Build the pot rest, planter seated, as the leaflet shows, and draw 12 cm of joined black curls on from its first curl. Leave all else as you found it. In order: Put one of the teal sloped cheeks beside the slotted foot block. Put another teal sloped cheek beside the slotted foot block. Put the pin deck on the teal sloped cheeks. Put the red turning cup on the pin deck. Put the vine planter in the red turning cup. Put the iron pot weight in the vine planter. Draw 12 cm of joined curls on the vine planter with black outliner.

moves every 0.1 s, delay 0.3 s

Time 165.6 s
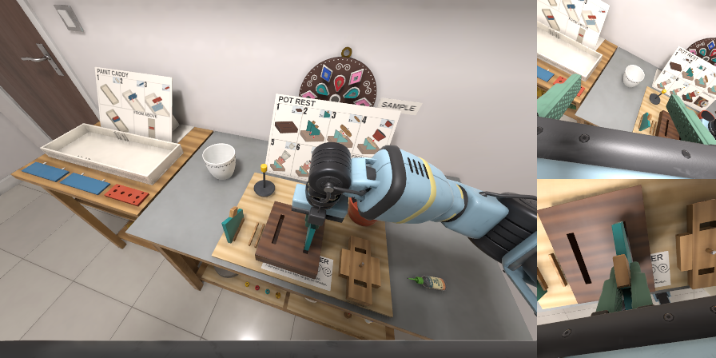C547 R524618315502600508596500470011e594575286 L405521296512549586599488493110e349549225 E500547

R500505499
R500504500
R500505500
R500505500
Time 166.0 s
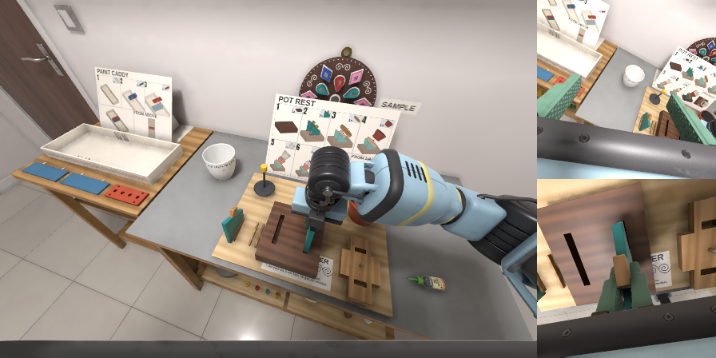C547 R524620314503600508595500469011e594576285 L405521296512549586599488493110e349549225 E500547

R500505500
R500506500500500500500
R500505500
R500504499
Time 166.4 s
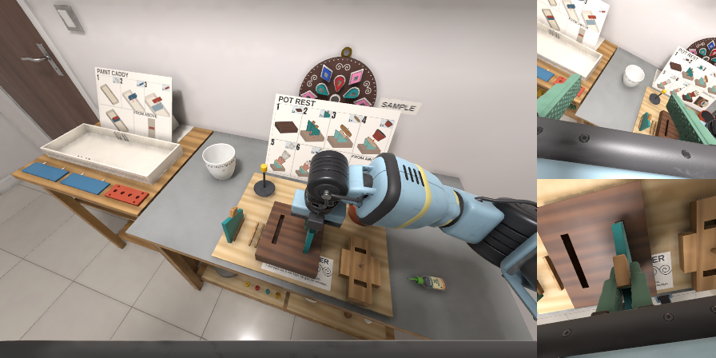C547 R524622314503600508595500469011e594577285 L405521296512549586599488493110e349549225 E500547

R500505499
R500505500
R500505500
R500505500
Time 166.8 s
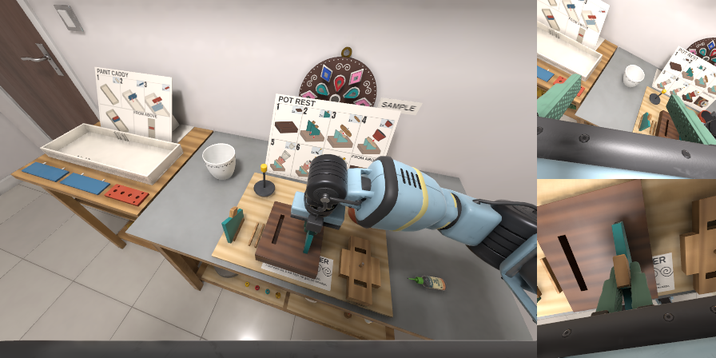C547 R524624314503600508595500469011e595578284 L405521296512549586599488493110e349549225 E500547

R500505500
R500505500
R500505499
R500505499
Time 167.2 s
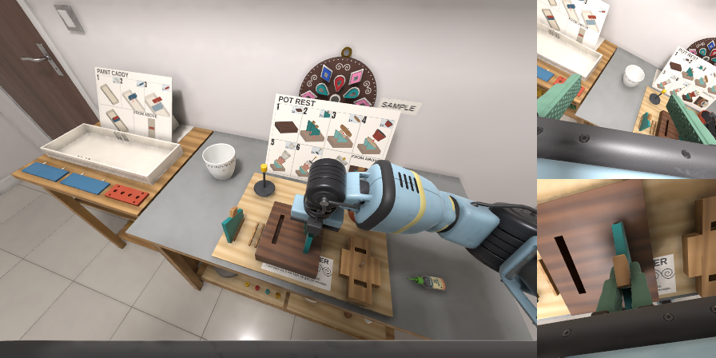C547 R524626314503600508595500469011e595579284 L405521296512549586599488493110e349549225 E500547

hold
hold
R500500500
hold
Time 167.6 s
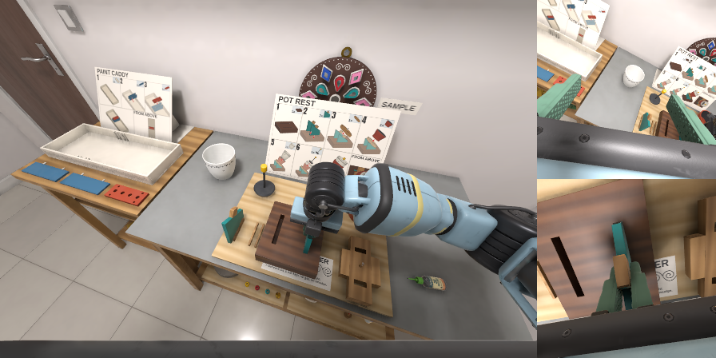C547 R524628314503600508595500469011e595580284 L405521296512549586599488493110e349549225 E500547

hold
hold
R500500500500500500520
hold
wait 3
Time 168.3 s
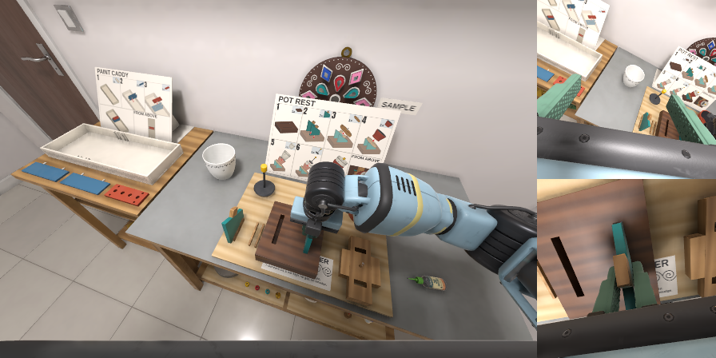C547 R524628314503600508595500469031e594580284 L405521296512549586599488493110e349549225 E500547

hold
R500490499
R499478498
R499469497
R500465498e501477508
R507465503503500499500e508469507
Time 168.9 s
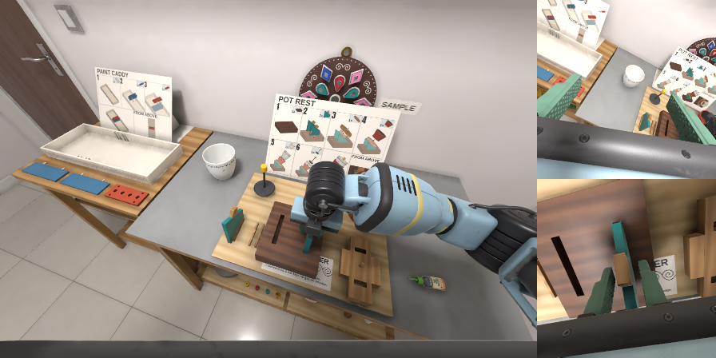C547 R524627314503600508595500469031e594579284 L405521296512549586599488493110e349549225 E500547

R516469508506499498500e515466503
R530481516509499497500e524471494
R540490524513499496500e531481485
R544495527515498496500
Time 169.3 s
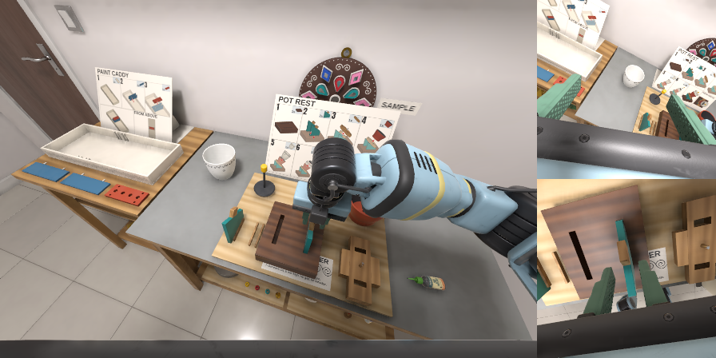C547 R525612314503599511595500469031e596570287 L405522296512549586599488493110e349549225 E500547

R544496528515498495500
R544496527515498495500
R541496525514498496500
R533497520512499497500
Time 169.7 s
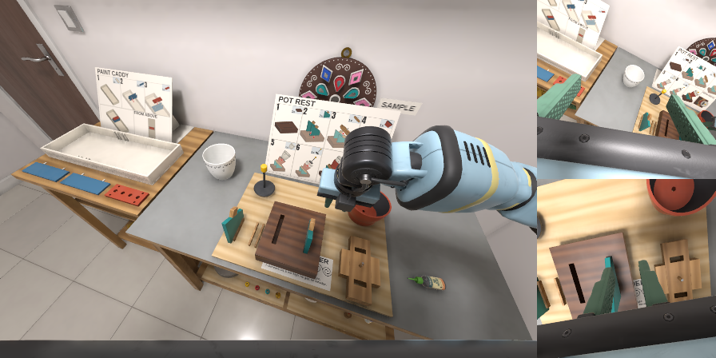C547 R540606323508596528596501471031e608561281 L405522296512549586599488493110e349549225 E500547

R523498514509499497500
R512499507
hold
hold
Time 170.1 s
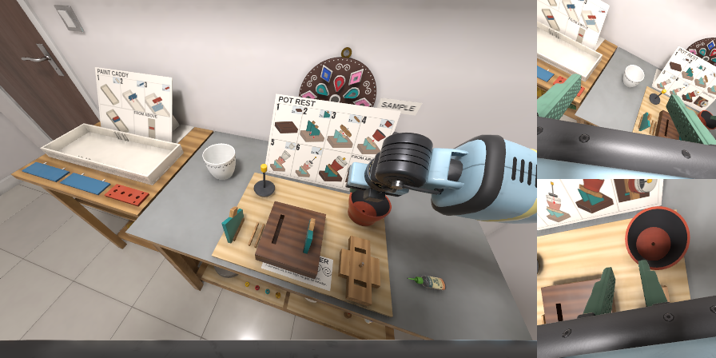C547 R559604334513586549596500473031e620560270 L405522296512549586599488493110e349549225 E500547

hold
R500500500
L500502501
L500505503499500499500
L500508505498500498500
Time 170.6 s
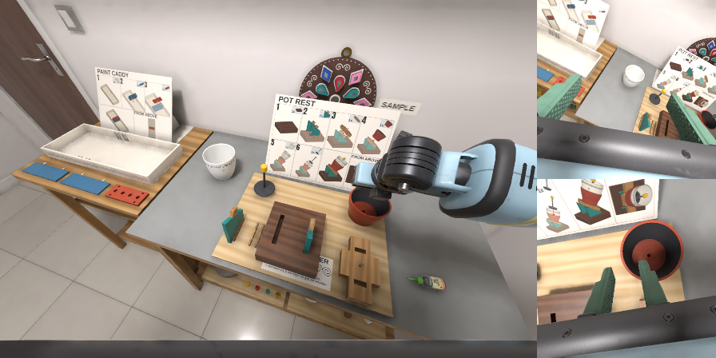C547 R561604335514585551597500474031e621560270 L405522296512549586599488493110e349549225 E500547

L500511507497499498500e501506506
L501515509496499498500e502507509
L503518511495500497500e502511511
L504521512495500496500e503514511
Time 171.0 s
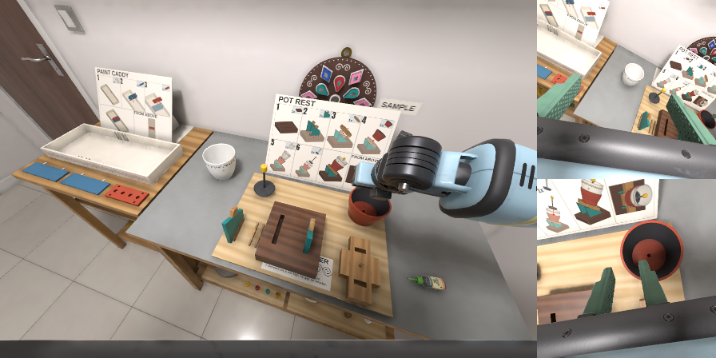C547 R561604335514585551597500474031e621560270 L405524297513551585599486494110e349551226 E500547

L506523513494500497500e504514515
L509526514493500497500e505514517
L512528515493501497500e506515518
L515530514493502498500e508516519
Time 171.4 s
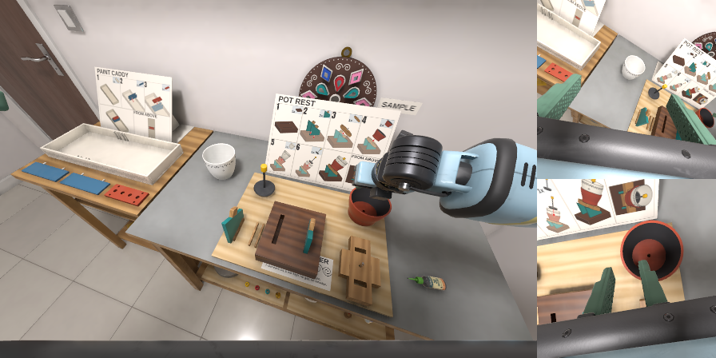C547 R561604335514585551597500474031e621560270 L406533302515557581598481496110e350555231 E500547

L519532514492502498500e509516522
L523532513492502499500e510514523
L526533511492503500500e512515524
L529531509493504501500e514514525
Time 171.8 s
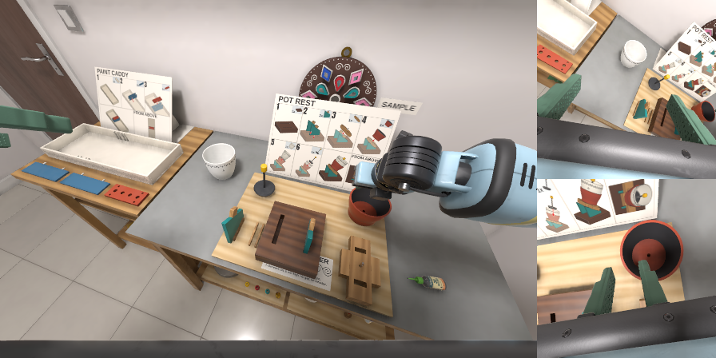C547 R561604335514585551597500474031e621560270 L412545309519565574597476496110e353562239 E500547

R500501500 L531532508493504501500e515513526
L533531506493505502500e516511526
L534529503494506503500e517509525
L534528501495506504500e518507524
